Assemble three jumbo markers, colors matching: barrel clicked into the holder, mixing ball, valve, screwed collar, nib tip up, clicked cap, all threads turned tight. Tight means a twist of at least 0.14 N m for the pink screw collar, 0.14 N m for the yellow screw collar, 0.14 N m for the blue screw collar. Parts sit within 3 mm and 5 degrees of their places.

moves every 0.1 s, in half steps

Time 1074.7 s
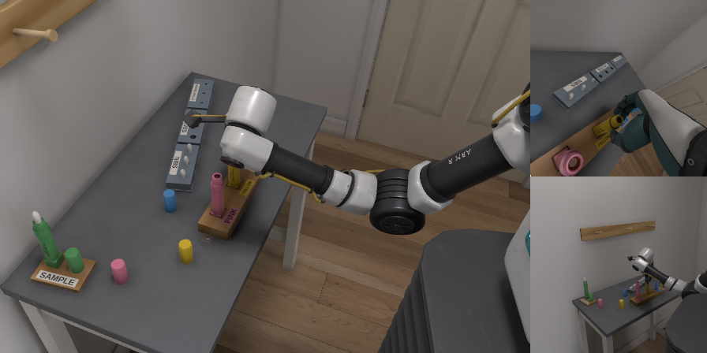C545 R496682440500600500485500599026t513527623i523573625m506565624r490543556l478542552e571665395

Rt502494501i500499500m500507501r500498504l501498506
R502498498500494500500t501498501m500503501r500498506l500499504
R502498498500470500500r500499505
R502496500500442500500l500500502
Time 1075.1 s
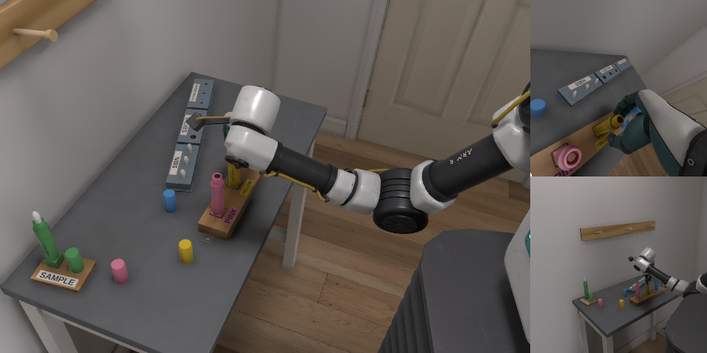C545 R496682440500600500472500596036t515521624i523572625m506572625r490540564l478540557e573666396

R502494500500420500500
R502496500500408500500r500500501
R502496500500400502500l500499501
R502496498498402502500
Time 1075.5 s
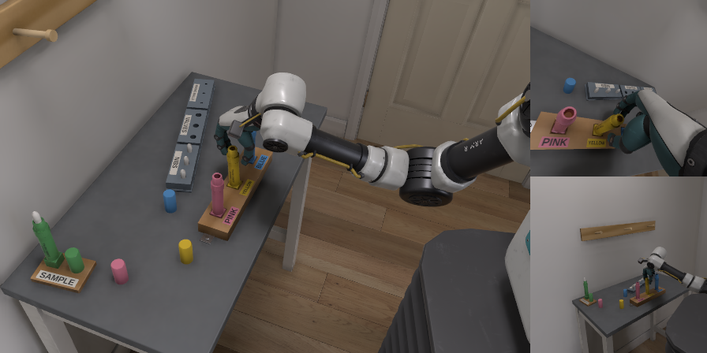C545 R496682441500600501420500560036t515521624i523572625m506572625r490540566l478539559e587664410

R502494498498416500500
R500494496498436500500l501500501
R500496496498464502500
hold
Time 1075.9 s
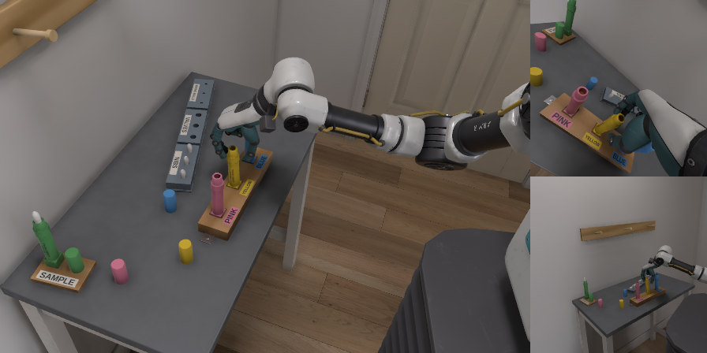C545 R496682440500600500404500526036t515521624i523572625m506572625r490540566l479539560e596656425

R500496498500498500500
hold
R500496498500500500500
R502498498t500501500i500499500m500499500
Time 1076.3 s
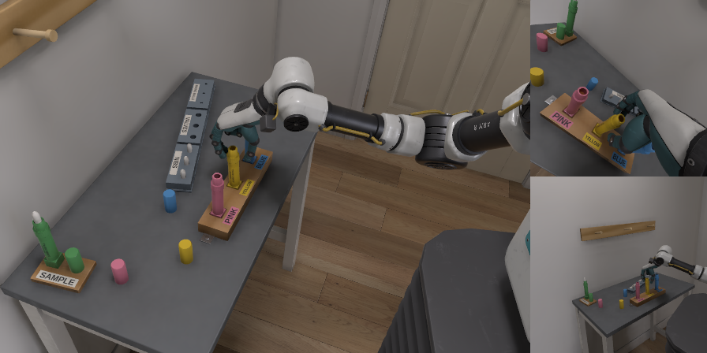C545 R496681440500600500403500526036t515521624i523572625m506572625r490540566l479539560e596655426

R500498498t500508500i501493500m500493500
R495498494t501509499i500496499m500496499r500500499l500500499
R493498495502500500500t500504500i500495500m500496500r500500501l500499500
Rt500503500i500495500m500496500l500499500
